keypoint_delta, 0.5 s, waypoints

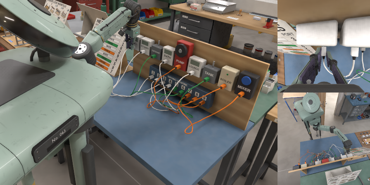R -20 493 1313, 0 94 35, 68 26 -69, 14. Base. Camera 1558, 3 52 85, 100 -5 0

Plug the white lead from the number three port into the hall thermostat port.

R508500507512503492493496511 B500500500
